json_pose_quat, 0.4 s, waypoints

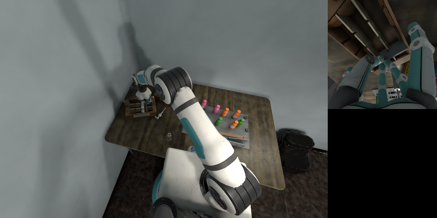R 533 447 93, 0 -4 -100, 37 -93 3, 2, tips 0 -7 146, 89 -29 145, 6 8 148, -6 8 148, -89 -29 145. Base. Camera 9 204 923, 51 10 -86, 20 -98 0
{"arm": {"position": [0.533, 0.447, 0.093], "rotation": [0.018, 0.982, 0.187, -0.003], "gripper": 0.002, "thumb": [0.000, -0.007, 0.146], "index": [0.089, -0.029, 0.145], "middle": [0.006, 0.008, 0.148], "ring": [-0.006, 0.008, 0.148], "little": [-0.089, -0.029, 0.145]}, "base": [0.000, 0.000, 0.000]}

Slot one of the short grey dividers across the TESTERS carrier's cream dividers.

{"arm": {"position": [0.533, 0.447, 0.083], "rotation": [0.021, 0.982, 0.187, -0.013], "gripper": 0.000, "thumb": [0.000, 0.008, 0.136], "middle": [-0.002, -0.004, 0.139], "ring": [0.003, -0.005, 0.139], "little": [-0.089, -0.028, 0.145]}}
